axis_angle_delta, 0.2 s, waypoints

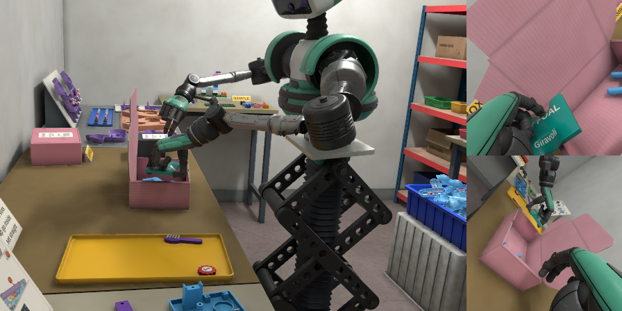R 447 -208 140, 39 26 -89, 15 93 34, 50, tips 15 14 124, 24 79 125, 7 80 126, -10 40 66, -21 39 59. L 481 146 100, 22 -8 -97, -92 31 -23, 33, tips 16 -16 107, 21 -85 126, 6 -44 74, -10 -40 65, -22 -40 59. Base. Camera 545 1434 495, -18 -95 -25, -98 17 6

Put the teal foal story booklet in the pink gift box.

right position: 0.0 0.0 0.0; rotation: -0.38 0.83 0.41 0.7; gripper: 5.1; thumb: 0.0 0.0 0.0; index: 0.0 0.0 0.0; ring: 0.0 0.0 0.0; little: 0.1 0.0 0.0
left position: 0.7 -6.3 -2.5; rotation: -0.02 -0.10 1.00 10.0; gripper: 3.1; thumb: 0.0 0.0 -0.1; index: 0.0 0.4 0.0; middle: 0.0 0.0 -0.1; ring: 0.0 -0.1 -0.1; little: 0.0 0.0 -0.1
base: 0.0 -0.1 0.0
